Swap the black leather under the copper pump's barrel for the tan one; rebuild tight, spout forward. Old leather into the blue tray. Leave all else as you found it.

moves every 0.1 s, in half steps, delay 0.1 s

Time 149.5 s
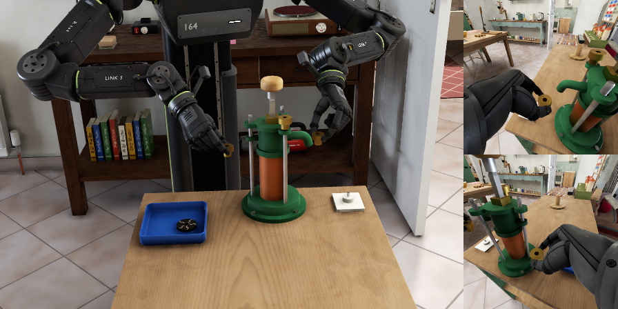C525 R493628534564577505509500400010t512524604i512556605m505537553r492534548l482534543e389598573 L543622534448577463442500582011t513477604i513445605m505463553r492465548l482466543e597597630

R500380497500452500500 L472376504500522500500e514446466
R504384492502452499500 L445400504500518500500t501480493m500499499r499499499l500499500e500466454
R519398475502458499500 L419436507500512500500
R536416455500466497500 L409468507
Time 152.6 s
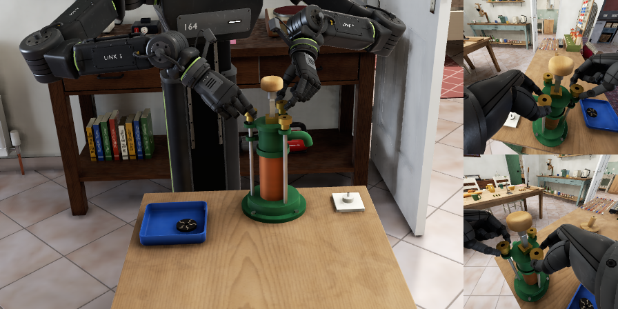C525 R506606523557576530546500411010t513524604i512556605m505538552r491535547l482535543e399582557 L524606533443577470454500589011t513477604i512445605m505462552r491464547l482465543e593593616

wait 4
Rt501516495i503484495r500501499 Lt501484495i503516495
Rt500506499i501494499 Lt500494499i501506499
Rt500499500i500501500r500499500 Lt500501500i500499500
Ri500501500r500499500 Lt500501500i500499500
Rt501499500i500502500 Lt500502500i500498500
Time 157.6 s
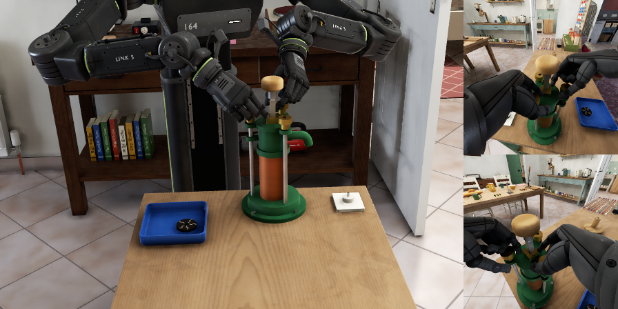C525 R512607524557577530546500411014t512520605i512557606m505537562r492534555l482533550e405583555 L518606533443577470454500589011t513476604i512443605m506463563r491467555l482468550e589595612

R415502498t500501500i501492499 L585498515498500501500e555474558
R415502475i501489498 L585498541i500499500
R448500462t499498500 L554496547t496494499
R504500466i501487498 L499498538t496490499
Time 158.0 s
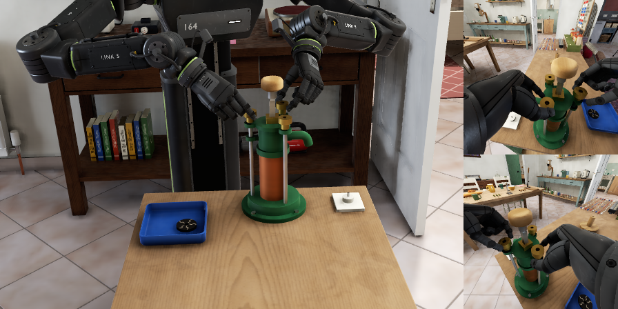C525 R501607524557576530546500411011t513524605i512560606m505536562r492534555l482533550e394581560 L529606534443577470454501589014t514481605i513445605m506463563r491467555l482468550e597591621

R553500484i500497500 L447500516t499497500
R587500511i500501500 L412500487
R582500535e563512474 L416500466t501501500
R553502550t506508500 L443500458i501508499
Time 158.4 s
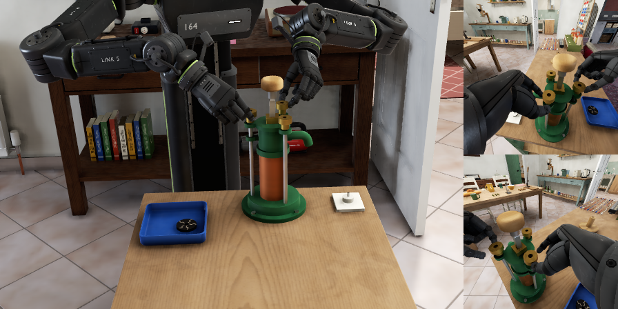C525 R508607522557576531546501411019t507513605i513553605m505537562r492534555l482533550e403583556 L522606536444577470453501588014t512476605i511434606m506463563r491467555l482468550e591595615

R499500538t505512499i499502500 L499502466i501512499
R442502520t502505500i499504502 L557498489i500503500e532478526
R414502493t500501500 L585498515
R414500468 L585498538i500498500
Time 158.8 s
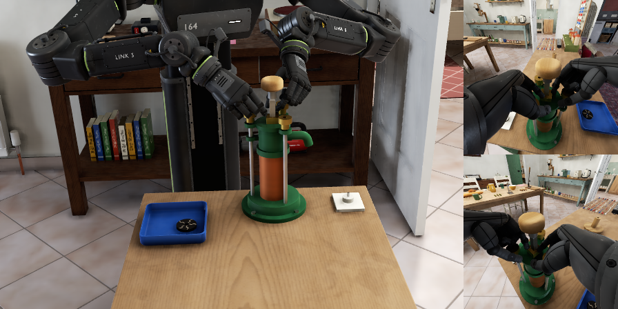C525 R510607527557577530546500411008t513525604i513555605m505537562r492534555l482533550e402583556 L520607531443577470454500589009t513476604i513447605m506463563r491467555l482468550e590594613

R445500459i499492498 L554496544t496493499
R500500467i500488498 L497498538t497490498
R553498487t500499500i501496499 L445500517t499497499
R588500513i500499500 L410500488
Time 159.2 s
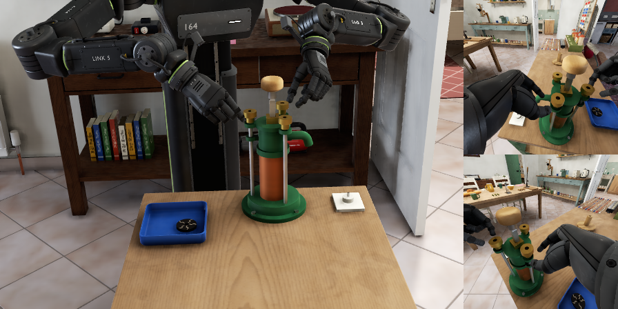C525 R501607521557576530546500411009t513524604i513554605m505536562r492534555l482533550e398581558 L529606537443577470454501589009t512476604i513445605m506463563r491467555l482468550e596592621

R582500535i500501500 L416500466
R554502547t506508500 L443502458
R499500538t504511499e489500506 L499502466t500501501i501512499e490494480
R444502523t501505499 L557498489i500503500e532478526
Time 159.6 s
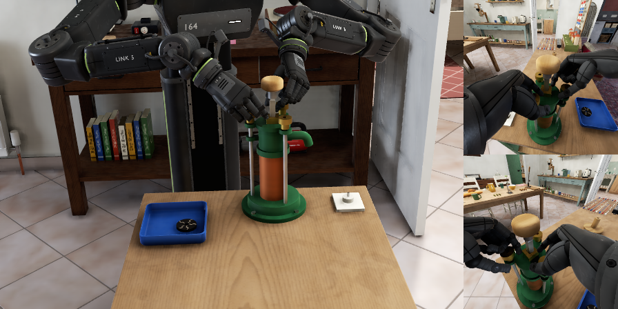C525 R512607524557576530546500411014t512520605i512557605m505537562r492534555l482533550e405583555 L517607533443577470454500589010t512476604i513443605m506463563r491467555l482468550e588596612

R416504499t500501500i501493499 L587498514r500499501
R414504473i501489499 L586498540i500497501
R448500459 L554496547t497493498
R502498466i500487498 L498498537t498490498i500499500
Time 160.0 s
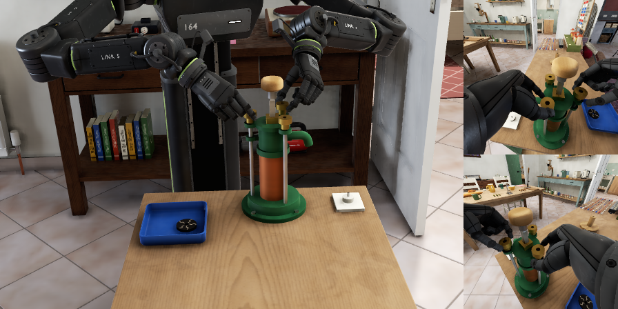C525 R502607525557576529546500411013t513524604i512565606m505537562r492534555l482533550e396581559 L528607533443577470454500589017t514485606i513446605m506463563r491466555l482468550e595592619

R553498484i500496499 L445500517t500497499
R587500514i500501500 L412500487
R582500535 L416500466
R553502550 L443502458i501508499e454510440
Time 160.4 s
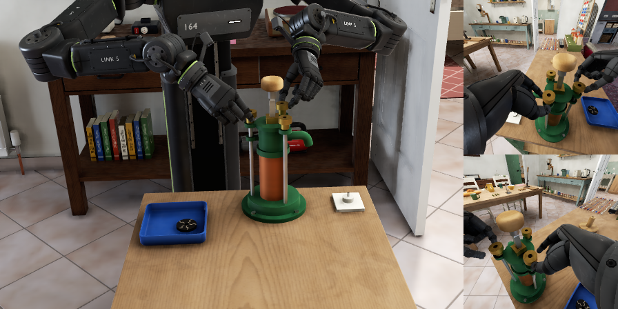C525 R506607521557576530546500411016t507516605i513553605m505537562r492534555l482533550e400582557 L524606536444577470453501588013t512476604i511437606m506463563r491466556l482468550e594594619

R501502537t505511498 L499500466t500501500i501512498
R444504523t501505499e446486522 L557498489i500503499
R420504498t500501500i501492499e432478527 L582498515
R427502471i500487498 L572498541i500497501
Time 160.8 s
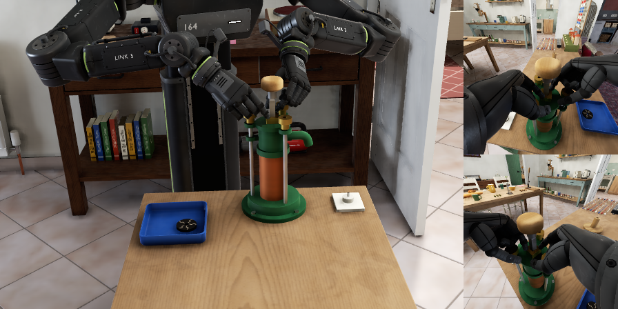C525 R510607526558576529546500411013t514525604i512565607m505537562r492534555l482533550e402583556 L520607530443577470454500589008t512476604i513448604m506463563r491466556l482468550e590594613

R453498458t499498500i500491498 L550498545t497494500
R476498468i500487498 L526498533t497491499
Ri500496499 Lt499497500
Ri500501500
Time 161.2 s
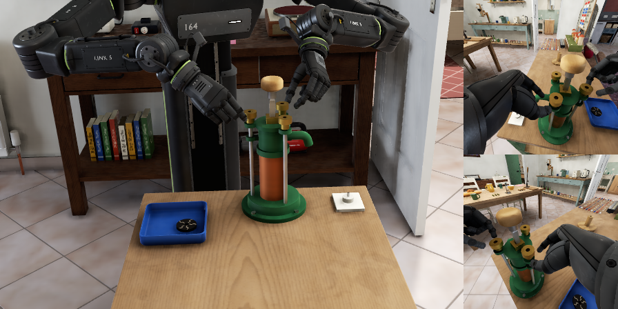C525 R500607521557576530546500411008t513523604i513553605m505536562r492534555l482533550e395580559 L530607537443577470454500589010t512476605i513445605m506463563r491466556l482468550e597592623

hold
hold
R515498509
R533498517
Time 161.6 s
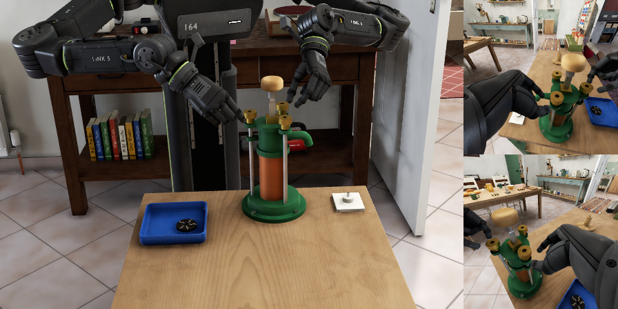C525 R500607520557576530546500411009t513523604i513554605m505537562r492534555l482533550e395580559 L530607537443577470454500589010t512476605i513445605m506463563r491466556l482468550e597592623

R567498524
R585498528
R567498534
R527500535t503512498i501494499r500500499l500500499
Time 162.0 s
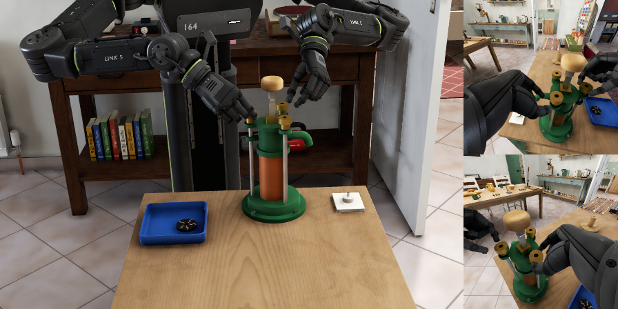C525 R508607523557576530546500411014t510518605i513554605m505537562r492534555l482533550e401582556 L530607537443577470454500589010t512476605i513445605m506463563r491466556l482468550e597592623

R466500524t503520494i503485495m500500497r500500498l501500498
R420502504t503520493i503485494r500500497
R409500477t500494502i499507502m500500501r500500501l500500501
R424502457i497513504l500500501 L496500501
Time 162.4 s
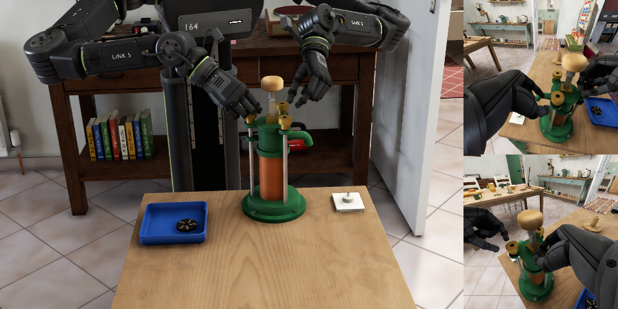C525 R508607527557576530546500411000t514535601i516544602m505537560r492534554l482533549e399582557 L530607537443577470454500589010t512476605i513445605m506463563r491466556l482468550e597592623

R468500446t498486504i495521506 L480502493
R529502462t500495501i495523506e538498478 L459504483
R578500500i499504500 L435502482
R593496532i500498500 L415500482
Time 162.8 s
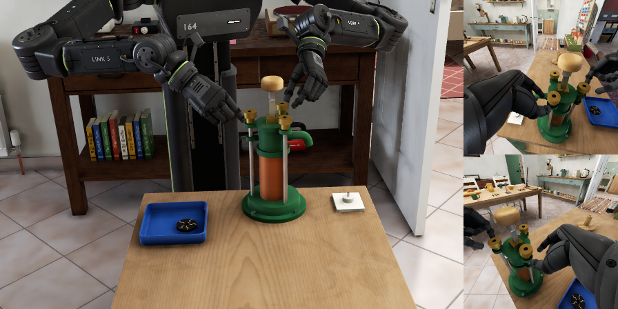C525 R501608520557576530546500411011t512523604i512558606m505537563r492534555l482533550e396581559 L527607536443577470454500589010t512476605i513445605m506463563r491466556l482468550e596593621

R566496550i501495499 L432498477
R528498549t511510500 L472498471t501500500i501506499
R466500528 L538498481e516484508
R425506507t501502500i501493499 L578502503i500501500e548474546
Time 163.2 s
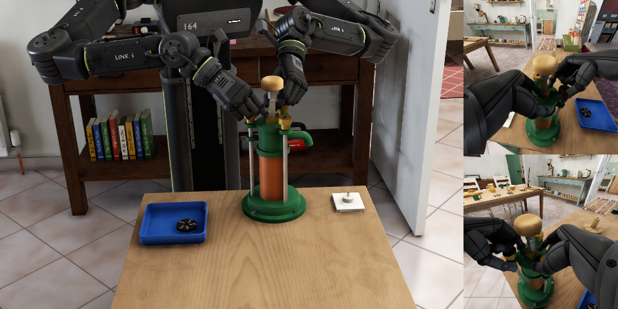C525 R511607526557576529546500411015t513523605i511564606m505537563r492534555l482533550e402582556 L518607531443577470454500589009t512476605i513446605m506463563r492466555l482468550e588595612

R413504482i501487499 L589500530i499497501
R429500464i500494499 L572498548t497497499
R479500463i500485498 L523496543t494489498
R534498476 L466498528t498494499
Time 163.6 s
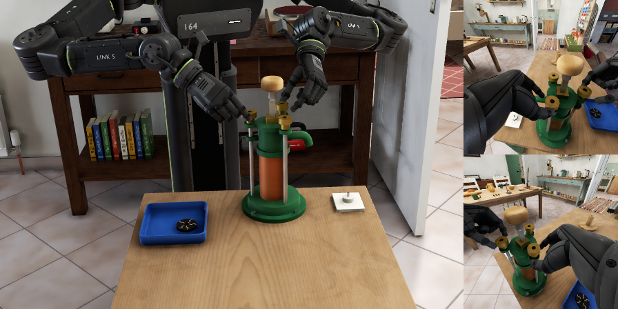C525 R500607524557576530546500411011t513524605i512559606m505537563r492534555l482533550e394580560 L529607534443577470454500589014t514481605i513445605m506463563r492466556l482468550e596592621

R577500501i500499500 L420500498t500499500
R591500526i500502501e571512468 L408502472
R565500545 L429500461
R524502544t505511499i500502500 L471502459i502512499
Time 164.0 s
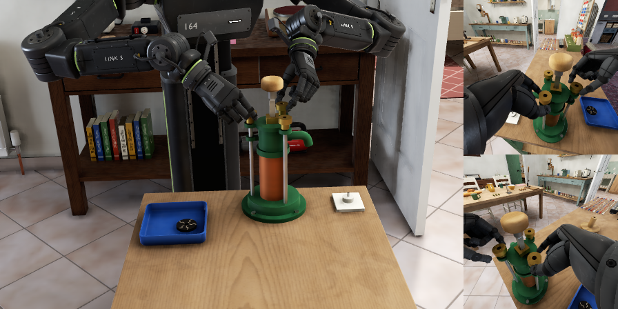C525 R510607523557576530546501411016t511516605i513553605m505537563r492534555l482533550e404582555 L520607535443577470454500589014t512476605i511437606m506463563r492466556l482468550e589596613

R465496530t502507499 L535498480i501506499
R429498509t500502500i499506501 L579500504i500501500e545474546
R416500479i500502500 L592500530
R428500459t499499500 L573498545i499498500
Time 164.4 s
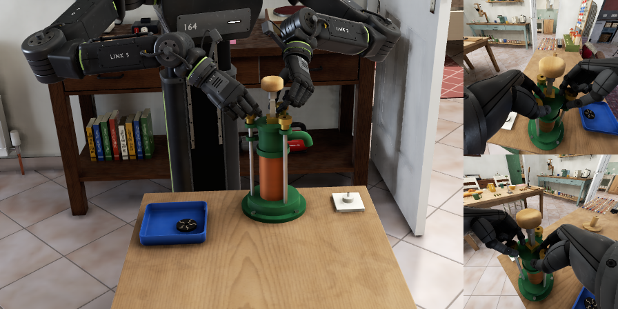C525 R507607527557576530546500411010t513525604i513559606m505537563r492534555l482533550e399582557 L522607531443577470454500589011t514479605i513447605m506463563r492466555l482468550e591595615

R475500461i500487498 L519496541t497490498i500499500
R530498474t500499500 L462498527i500499500
R575498503i500498500 L420500498t500499500
R592500528 L409500474
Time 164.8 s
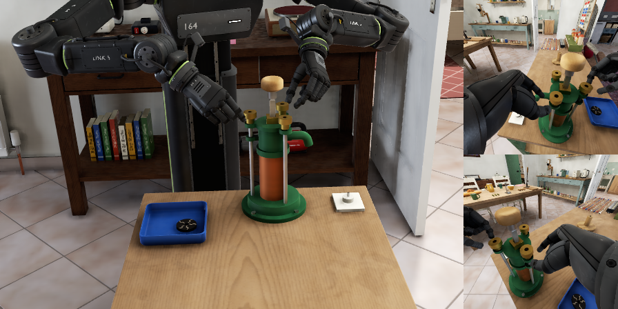C525 R501607521557576530546500411009t513524604i513555605m505537563r492534555l482533550e396580558 L528607537443577470454501589009t513476604i513446605m506463563r492466556l482468550e596592622

R567500544 L429500461e447516432
R524502544t505511499 L469500460i502512499
R465496530i499505501e462494517 L534498479i501506499
R429498509t500502500e435480527 L578500503i500501500
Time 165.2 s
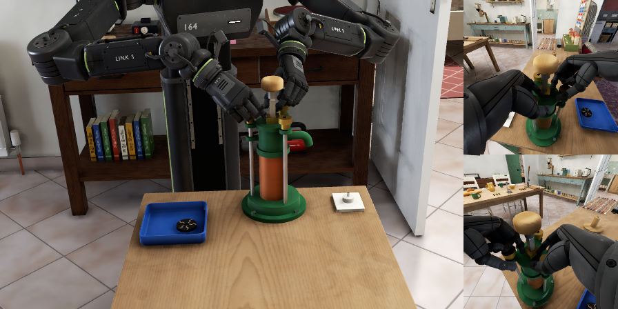C525 R511608525557577530546501411008t512522605i513550604m505537563r492534555l482533550e404583555 L517607532444577470454500589010t513477605i513444605m506463563r492466555l482468550e588596612

R416500476 L592500528
R427500458t500499500 L573498545
R474498460t500499500i500487499 L522496541t493489498
R529498475 L462498529i500499500
